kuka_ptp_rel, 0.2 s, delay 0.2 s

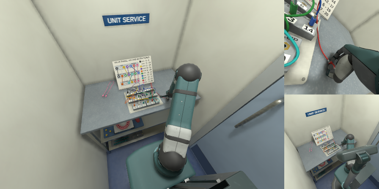R joints 34 41 113 -10 -7, 528 -299 -3, -4 -6 -100, 88 -48 0, 1, tips 17 34 106, 19 57 107, 6 44 66. Torso joints 639. Base. Head -19 47. Camera 16 147 740, 65 -22 -73, -32 -95 0

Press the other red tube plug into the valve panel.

PTP_REL {A1 0.00, A2 -5.48, A3 0.46, A4 5.04, A5 0.00}
GRIP(0.0)
SET_middle({middle_x 0.0, middle_y 1.0, middle_z -0.3})
